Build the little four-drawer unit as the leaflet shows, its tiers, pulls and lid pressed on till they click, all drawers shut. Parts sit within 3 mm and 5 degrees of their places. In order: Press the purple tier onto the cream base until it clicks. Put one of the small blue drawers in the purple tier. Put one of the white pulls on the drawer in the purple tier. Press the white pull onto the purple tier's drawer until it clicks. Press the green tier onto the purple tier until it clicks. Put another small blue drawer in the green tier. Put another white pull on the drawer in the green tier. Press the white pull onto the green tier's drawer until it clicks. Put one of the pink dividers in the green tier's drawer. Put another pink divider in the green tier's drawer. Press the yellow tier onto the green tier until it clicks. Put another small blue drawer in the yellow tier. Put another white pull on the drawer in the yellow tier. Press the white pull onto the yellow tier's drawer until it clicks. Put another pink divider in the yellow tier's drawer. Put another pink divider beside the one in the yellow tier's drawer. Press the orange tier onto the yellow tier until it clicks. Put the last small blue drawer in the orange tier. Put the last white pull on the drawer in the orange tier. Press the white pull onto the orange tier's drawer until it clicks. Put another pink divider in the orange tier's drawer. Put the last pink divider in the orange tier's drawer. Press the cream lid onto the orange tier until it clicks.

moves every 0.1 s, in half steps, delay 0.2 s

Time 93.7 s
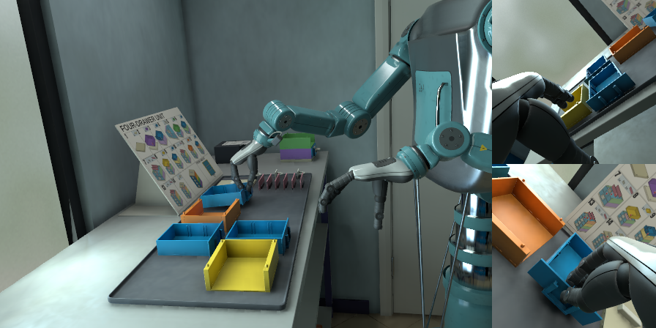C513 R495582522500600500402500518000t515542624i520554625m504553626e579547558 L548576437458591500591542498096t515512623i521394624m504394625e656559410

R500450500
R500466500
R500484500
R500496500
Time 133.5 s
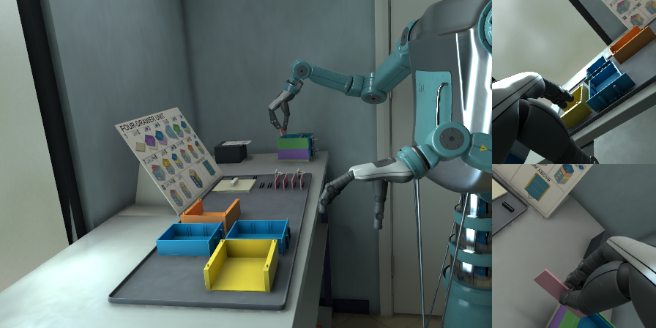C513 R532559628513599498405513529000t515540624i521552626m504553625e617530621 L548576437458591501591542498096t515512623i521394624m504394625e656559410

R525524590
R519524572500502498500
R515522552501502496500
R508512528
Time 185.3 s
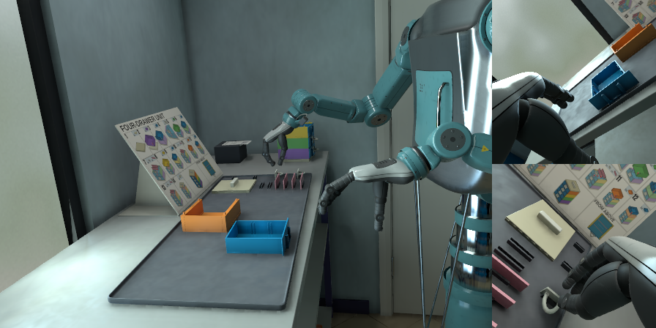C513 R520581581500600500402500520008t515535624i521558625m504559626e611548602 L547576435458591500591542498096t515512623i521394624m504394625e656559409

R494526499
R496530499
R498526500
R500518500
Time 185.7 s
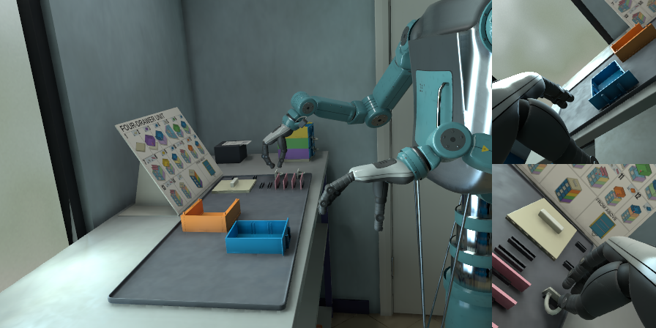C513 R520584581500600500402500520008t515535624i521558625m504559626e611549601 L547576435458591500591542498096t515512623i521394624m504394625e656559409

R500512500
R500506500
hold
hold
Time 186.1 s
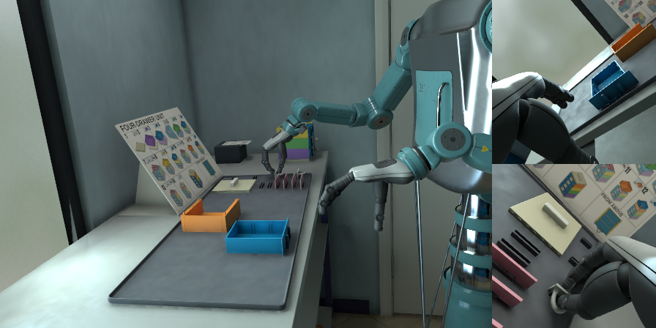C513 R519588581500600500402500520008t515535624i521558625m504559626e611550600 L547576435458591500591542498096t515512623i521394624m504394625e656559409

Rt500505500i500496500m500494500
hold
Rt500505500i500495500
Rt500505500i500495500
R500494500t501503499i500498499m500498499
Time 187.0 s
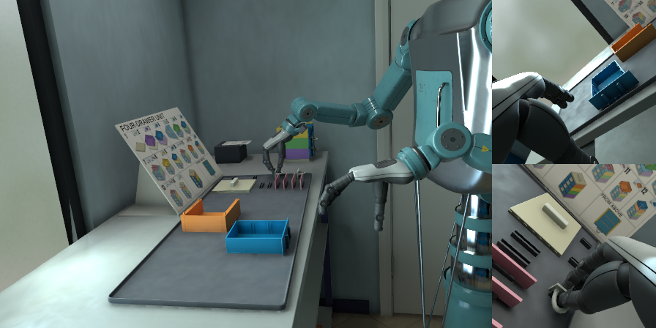C513 R519587581500600500402500520000t515539625i521554625m504554626e611550601 L547576435458591500591542498096t515512623i521394624m504394625e656559409

R500462500
R500470500
hold
hold
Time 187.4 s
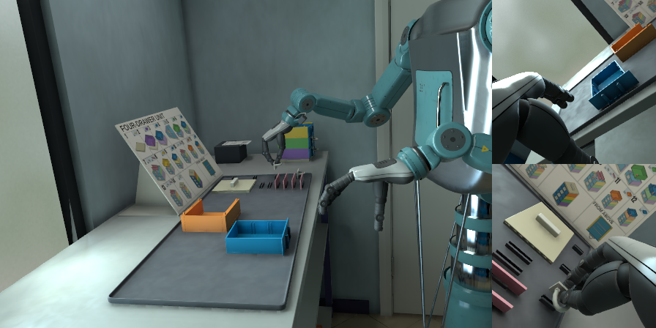C513 R519579581500600500402500520000t515541624i521554625m503553625e610548602 L547576435458591500591542498096t515512623i521394624m504394625e656559409

hold
R515488518502502500500
R531474535
R547464549500502500500
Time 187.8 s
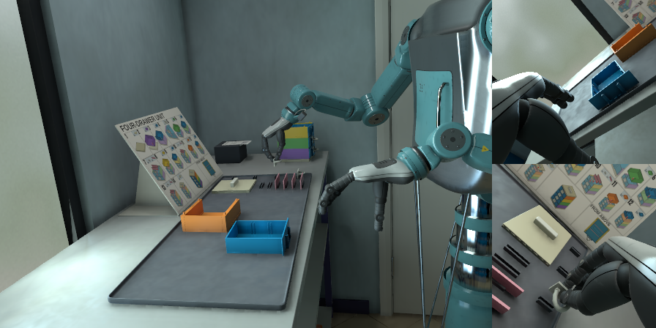C513 R519577581500600500402500520000t515541624i521554625m503553625e609547602 L547576435458591500591542498096t515512623i521394624m504394625e656559409

R555456557
R562452561500502500500
R564450561
R564450561500502500500
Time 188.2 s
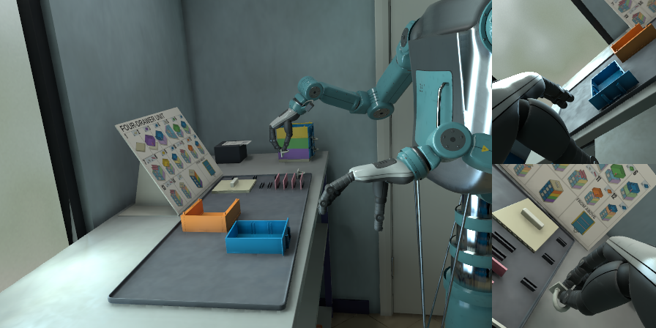C513 R528570590499600500402499522000t515541624i521554625m503553625e618542611 L547576435458591501591542498096t515512623i521394624m504394625e656559409

R564450561502504500500
R564452563
R564454565500502500500t500516494m501493497
R560460571500502500500
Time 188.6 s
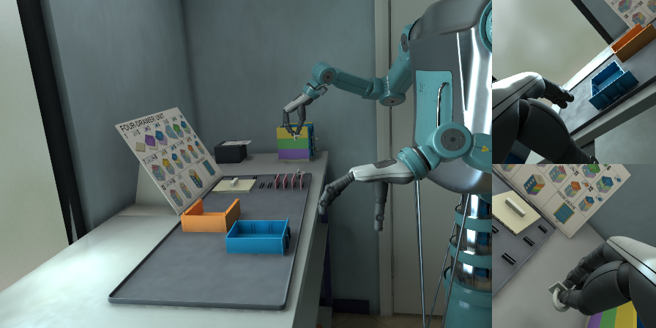C513 R542559603498600501403498524000t516541624i521554625m503553625e633533619 L547576435458591501591542498096t515512623i521394624m504394625e656559409

R556468580502504500500
R550482589502504500500
R543494593500504500500
R530508595500504500500
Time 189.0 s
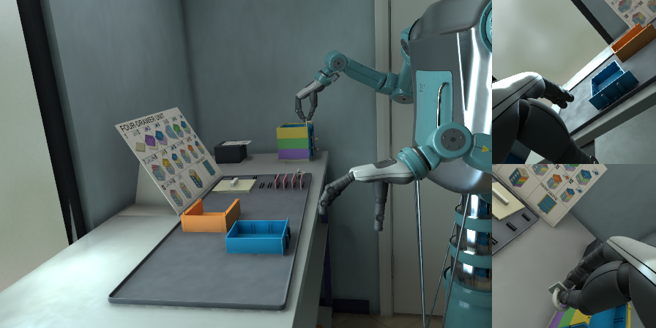C513 R555551618497600501403497525000t515541624i521554625m504553625e645533617 L548576435458591501591542498096t515512623i521394624m504394625e656559409

R521518591502504500500
R512520574
R506518555
R501510531
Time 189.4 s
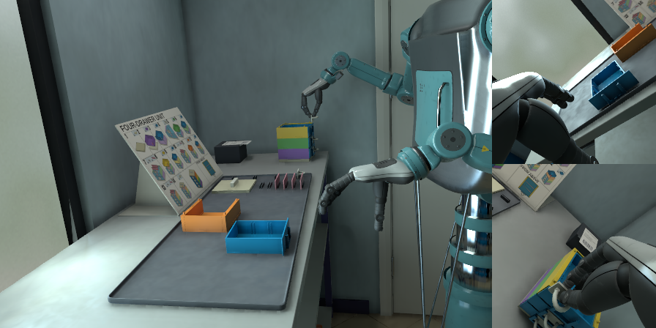C513 R562551638496600501404496527000t515541624i521554625m504553625e649535615 L547576435458591500591542498096t515512623i521394624m504394625e656559409

hold
hold
hold
R498506500
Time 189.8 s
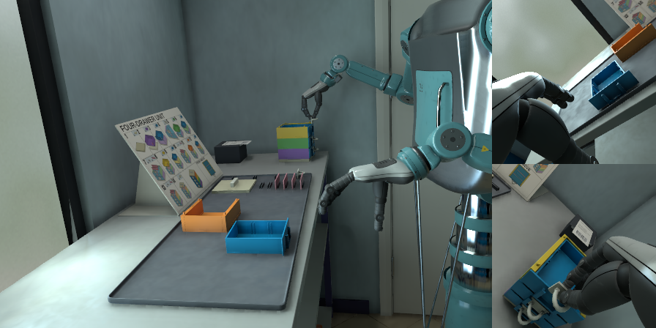C513 R563554646497600502404496528000t515541624i521554625m504553625e649534615 L547576435458591500591542498096t515512623i521394624m504394625e656559409

R498510502502500502500
R497512503
R498510502500500502500
R496510501
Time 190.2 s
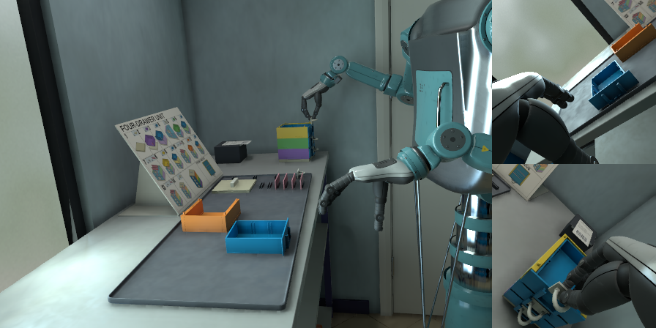C513 R562555646496600503404495528000t515541624i521554625m504553625e649535615 L547576435458591500591542498096t515512623i521394624m504394625e656559409

R496508501
R498508500
R500508500
R500508500
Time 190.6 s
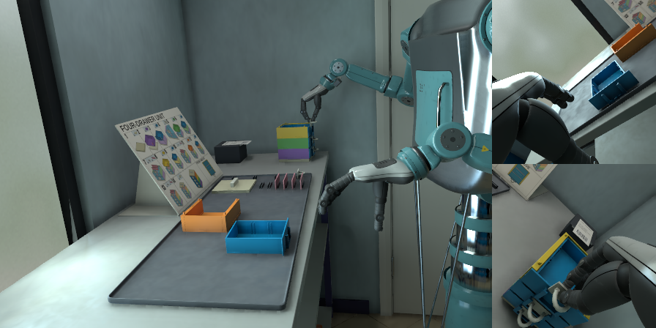C513 R561557646495600502404495528000t515541624i521554625m504553625e649535614 L547576435458591500591542498096t515512623i521394624m504394625e656559409

R500508500t499517493
R500506500
hold
hold
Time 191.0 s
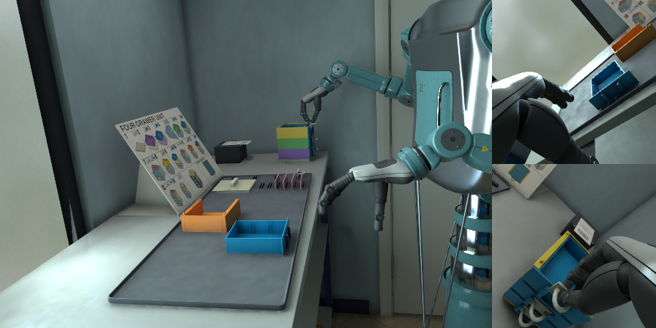C513 R561559646495600502404495528000t515541624i521554625m504553625e649536614 L547576435458591500591542498096t515512623i521394624m504394625e656559409

Rt499512495i499492497m501495498
Rt500504498i500497499m500498499
Rt500499500i500501500m500501500
Rt500499500i500501500
Rt500499500i500502500m500502500
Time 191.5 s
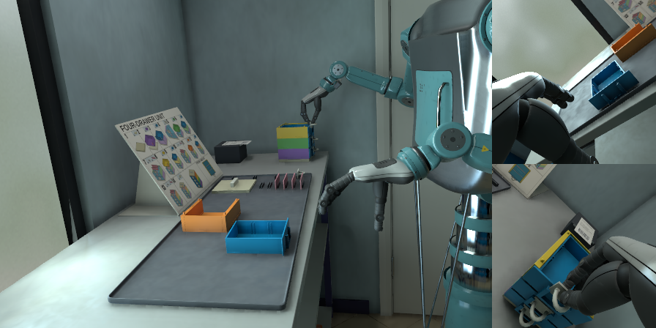C513 R561559646495600502404495528000t515540624i521554625m504553626e649536614 L547576435458591500591542498096t515512623i521394624m504394625e656559409

Rt500498500i500502500m500503500
Rt500498500i500503500
Rt500498500
Rt500498500i500501500m500502500
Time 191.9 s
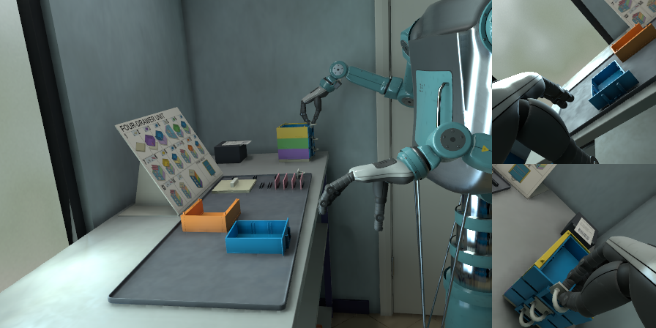C513 R561559646495600502404495528003t515538624i521556625m504555626e649536614 L547576435458591500591542498096t515512623i521394624m504394625e656559409

hold
Rt500497500i500502500m500503499
R500494500t500492500i500508500m500508499
R496490499500500498500t500487500i500513500m500513500
R492494500497502493500t500483500i500517500m500517500
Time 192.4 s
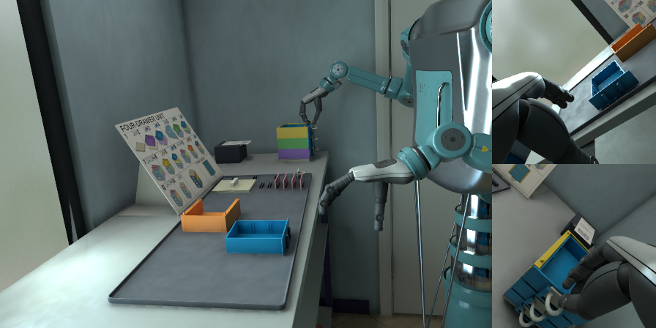C513 R561559646495600502404495528008t515535624i521558625m504559625e649536614 L547576435458591500591542498096t515512623i521394624m504394625e656559409

R487500501494504489500t500482500i500517500m500517500
R485504501495504487500
R486504499495504485500
R486504499495502485500
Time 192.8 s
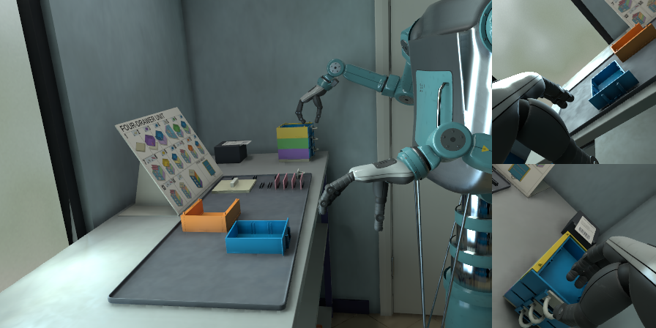C513 R560558646500600501404500529041t515519624i521575625m504576625e647533616 L547576435458591500591542498096t515512623i521394624m504394625e656559409

R485506501495502487500
R485506501495504487500
R485506501495504487500
R484504500495504487500
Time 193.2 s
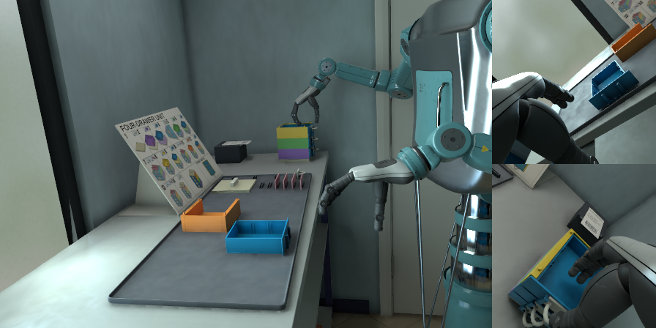C513 R557559646511599497405511531055t515512624i521581625m504582625e641528621 L547576435458591500591542498096t515512623i521394624m504394625e656559409

R487506501497502487500
R494512501498502491500
R498518500
R500520500
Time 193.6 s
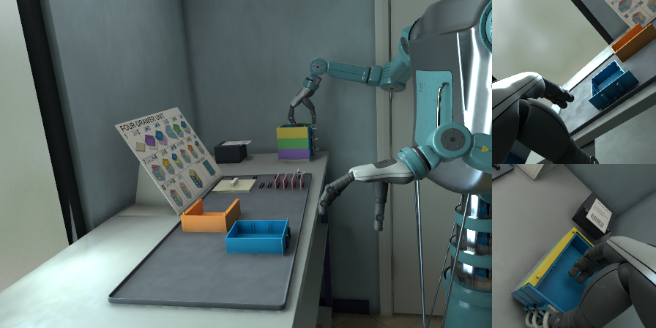C513 R555560646521598493408522533055t515511624i521581625m504582625e635522624 L547576435458591500591542498096t515512623i521394624m504394625e656559409

R500518500
R500514500
R500512500
R500512500
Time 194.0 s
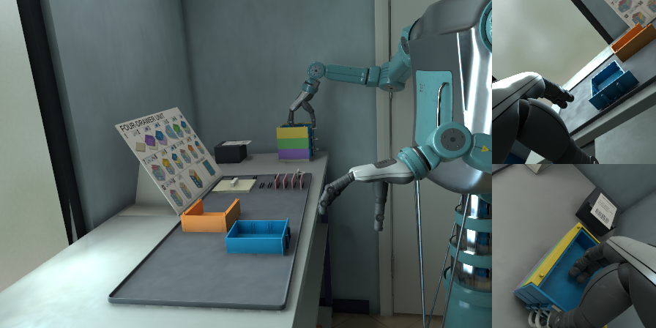C513 R554564646522597492409523533055t515511624i521581625m504582625e635522624 L547576435458591500591542498096t515512623i521394624m504394625e656559409

R500514500
R500518500t501502500
R502522500t501503501i500502501
R502528500t501505501
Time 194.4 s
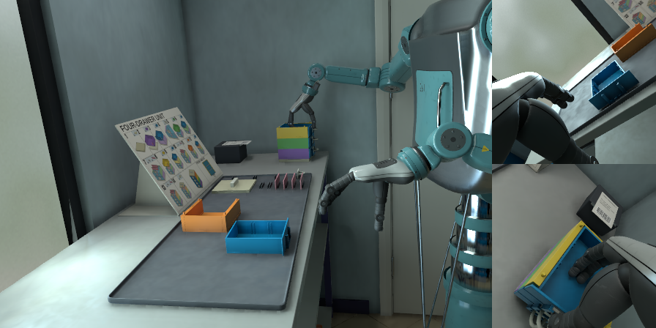C513 R554565646522597492408523533057t515509624i521581625m504582625e635523624 L548576435458591500591542498096t515512623i521394624m504394625e656559409

R504532501m501500501
R504534501t502507501i501505501
Rt502509500
R506534499t502510500i501507500m500501500
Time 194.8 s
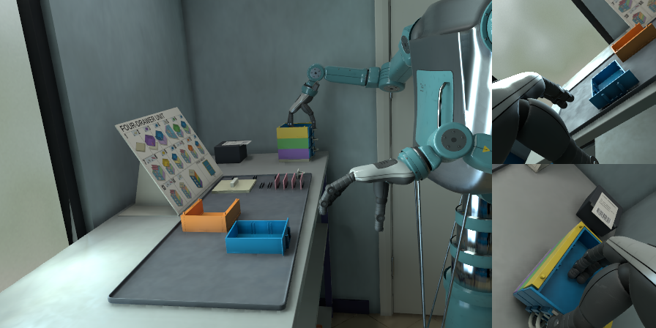C513 R554566646522597493408523533058t514507624i521578625m504581625e634523624 L548576435458591501591542499096t515512623i521394624m504394625e656559409

Rt502511500i501508500
R506532499t502512500i501509500
R506528499t502512500m500501501
R504520499t502513500i501509501
R504514499i500509500
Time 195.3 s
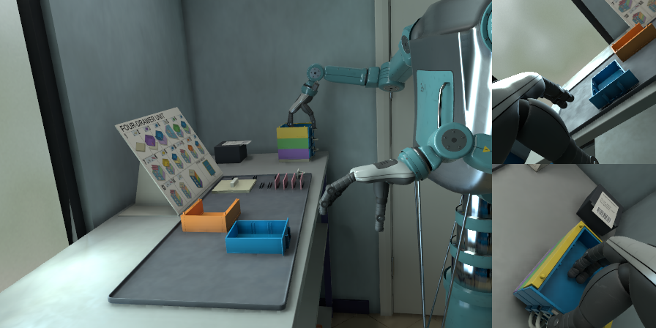C513 R554566646522597493409524533057t515508624i521579625m504582625e634522624 L548576435458591501591542499096t515512623i521394624m504394625e656559409

R502508500t502512499
R502504500t502512499m500500499
R500496500i500502500
R498486500i500498500
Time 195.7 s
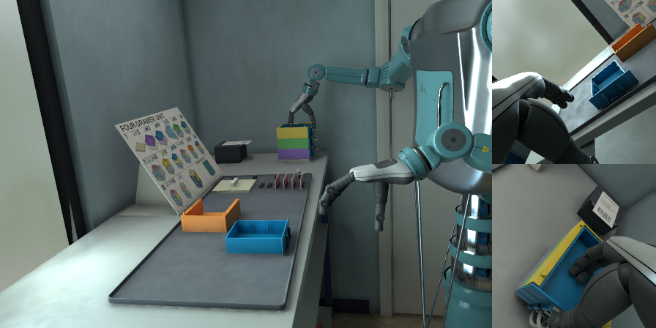C513 R554565646523597492409524533058t515511625i521586626m504582626e634522624 L548576435458591501591542498096t515512623i521394624m504394625e656559409

R498476500t501505500m500497500
R494462489t500499500i500492500m500491500
R492456472502498502500t499496500i500488500m500488500
R484460443501498504500i500488500m500488500
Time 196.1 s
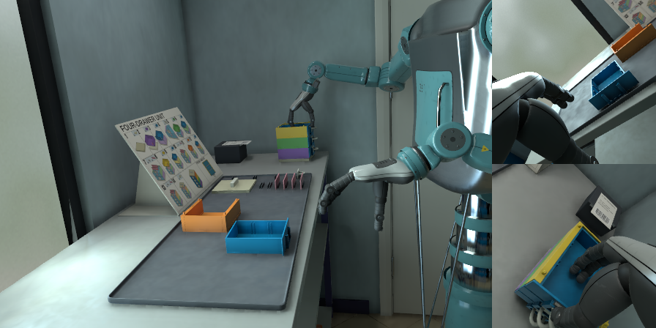C513 R555562646522597492409524533051t516518624i521586625m504582625e634522624 L547576435458591500591542498096t515512623i521394624m504394625e656559409

R477470419501498506500i500488500m500488500
R467488407503496507500i500488500m500488500
R462508404503496507500i500488500m500495500e483488504
R459524405501496506500i500489500m500495500
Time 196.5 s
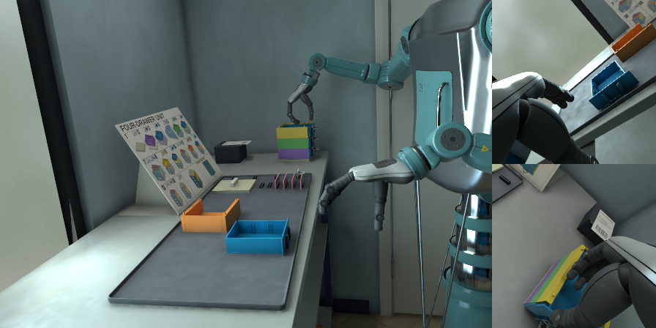C513 R551554635519598494407520532041t515514624i521573625m504568625e634521625 L547576435458591500591542498096t515512623i521394624m504394625e656559409

R459534407500496508500t500507500i500498499m500499500
R456542411500496508500t501521497i499492497m500493498
R456544411500496508500t500506500i500498500m500498500
R456544411500496508500t500506500
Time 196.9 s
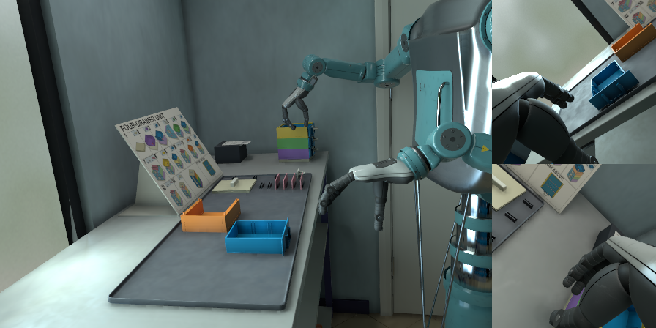C513 R543558615515599496406515530031t515515624i521561625m504560625e629519625 L547576435458591500591542498096t515512623i521394624m504394625e656559409

R457542409500496508500t500504501
R458540409502496509500i500499500m500499500
R459538407502496509500t502519495i499487495m500494497
R459538407502496509500t500501500i499500500m500501500
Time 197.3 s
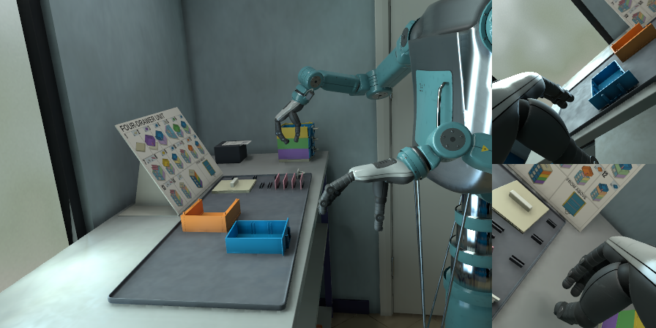C513 R533567596510599497404510527018t515526624i521559625m504558625e618529620 L548576435458591500591542498096t515512623i521394624m504394625e656559409

R461536408501496506500t499502501i500503501
R463534408501496506500t500506499i500498500m500499500
R466532411502496509500t499498501i501503501m500502501
R473526425503496507500t500500501
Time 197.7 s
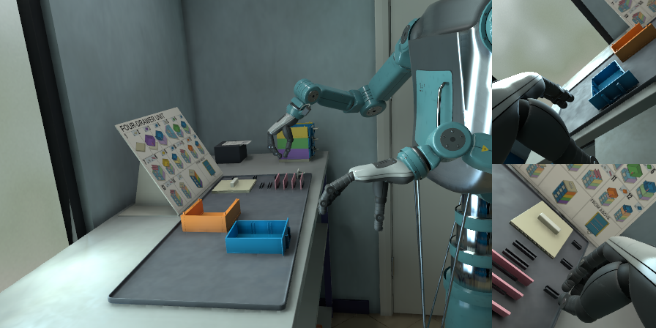C513 R524575576505600499403505524007t516534623i521556625m504557624e607541607 L547576435458591500591542498096t515512623i521394624m504394625e656559409

R479518444501496504500i500505501
R488510471
R496504489
hold
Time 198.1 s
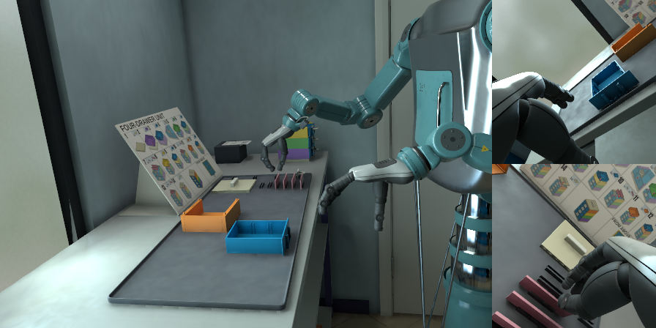C513 R518581560500600501402500522009t515535624i521558625m504559625e600548596 L547576435458591500591542498096t515512623i521394624m504394625e656559409

hold
R504516501
R506530501498500502500
R504530501
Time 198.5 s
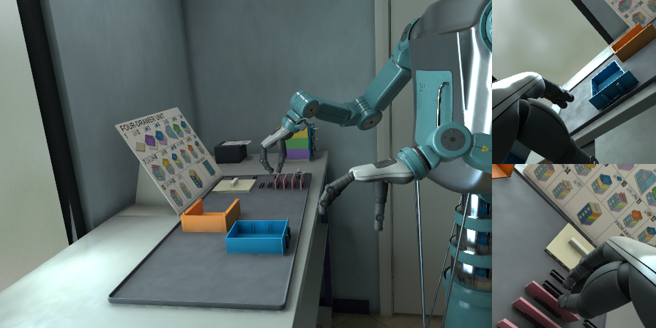C513 R518581558500600501402500521009t515535625i521559625m504559625e600549595 L547576435458591500591542498096t515512623i521394624m504394625e656559409

R500522500
R500518500
R500514500
hold
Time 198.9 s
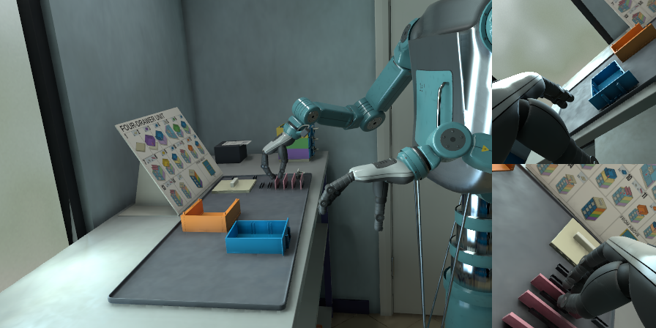C513 R518587558499600500402499521009t515535625i521559625m504559625e602550595 L548576435458591500591542498096t515512623i521394624m504394625e656559409

hold
hold
Rt500507500i500496500m500495500
hold
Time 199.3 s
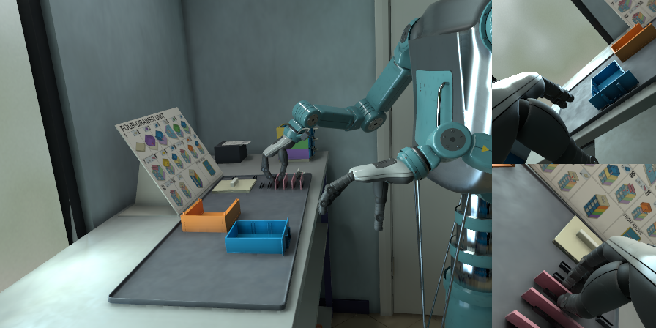C513 R518589558499600500402500521009t515535625i521559625m504559625e603551594 L547576435458591500591542498096t515512623i521394624m504394625e656559409

Ri500495500m500495500
Rt500502499i500495500m500494500
R500494500t500503499i500499500m500499499
R500482500t501509497i500497498m500498498
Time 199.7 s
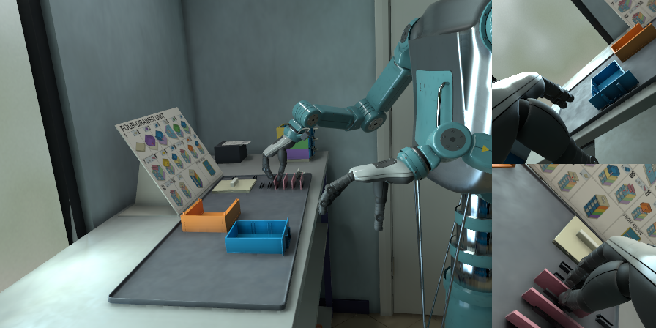C513 R518589558499600500402499521001t515539625i521555626m504555626e603551594 L548576435458591500591542498096t515512623i521394624m504394625e656559409

R500470502t501516495i500494497m500497498
R500464502t502519493i499491496m500495498
R502460500t501517493i499490496
R502460500t501516494m501494497
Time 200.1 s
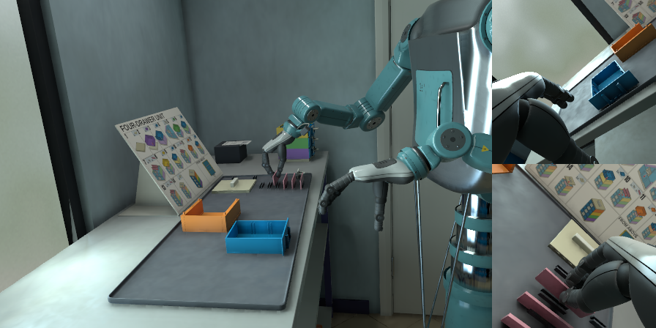C513 R518584559499600500402499521000t515541625i521555625m504555626e602550595 L547576435458591500591542498096t515512623i521394624m504394625e656559409

R500468500
R500484500
hold
hold
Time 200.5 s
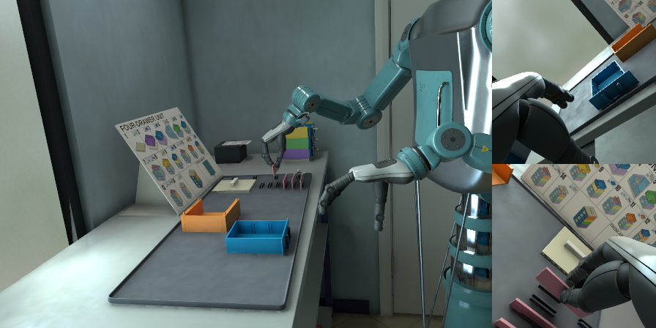C513 R518577559499600500402499521000t515542624i521555625m505554625e600548596 L547576435458591500591542498096t515512623i521394624m504394625e656559409

hold
R505488522500500498500
R512476548499502496500
R519464572499502496500
R523458583499502494500
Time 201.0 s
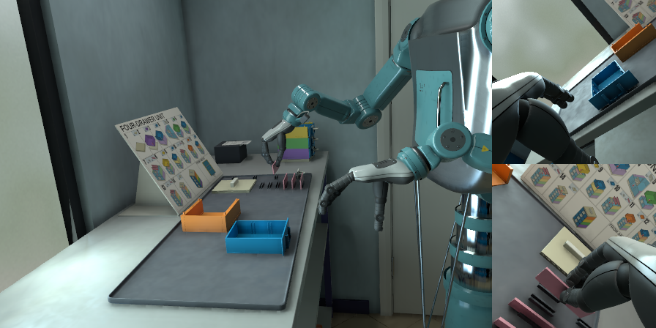C513 R519576560500600500402500522000t515542625i521555625m505554625e600547597 L547576435458591500591542498096t515512623i521394624m504394625e656559409

R525454590499502494500
R527452592499502494500
R529452592499502494500e536446559
R529452592499504494500
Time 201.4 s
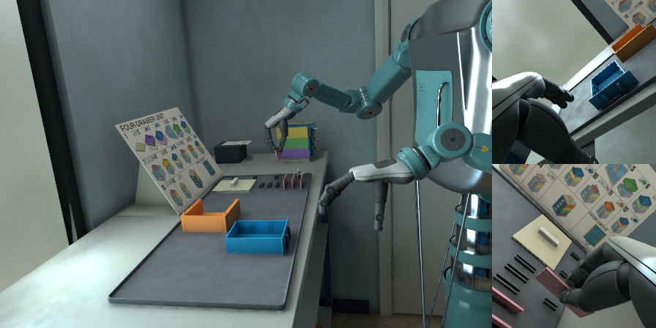C513 R524567577503600499403504523000t515542625i521555625m505554625e606540608 L547576435458591501591542498096t515512623i521394624m504394625e656559409

R531452591499504494500
R531454591499502494500
R533458591499502494500
R535464594499504494500
